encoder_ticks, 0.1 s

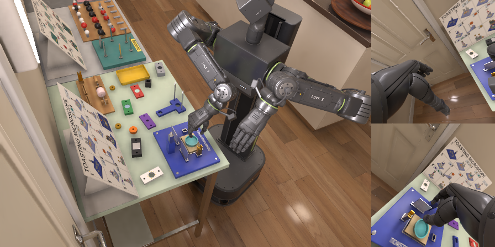R joints 127 -7 -112 92 92 -80 115, 472 100 145, 1 -2 -100, 94 -35 1, 18, tips 13 18 104, 12 60 105, 6 37 62, -9 34 55, -18 33 50. L joints 150 64 -118 111 98 -79 42, 470 282 296, 0 0 -100, -100 4 0, 81, tips 13 10 103, 18 -89 104, 3 -90 105, -11 -90 102, -24 -88 86. Torso joints 609. Base. Camera 1048 530 1046, -49 -42 -76, -70 71 6
3490,1971,769,3099,3095,1135,3351,18,13,18,104,12,60,105,6,37,62,-9,34,55,-18,33,50,3755,2775,701,3314,3158,1153,2529,81,13,10,103,18,-89,104,3,-90,105,-11,-90,102,-24,-88,86,609,0,0,2048

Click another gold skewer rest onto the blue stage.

3552,2083,710,3213,3102,1195,3333,18,13,17,105,13,61,105,6,37,62,-9,34,55,-17,33,49,3755,2776,700,3315,3157,1154,2530,81,13,10,103,18,-89,104,3,-90,105,-11,-90,102,-24,-88,86,609,0,0,2048
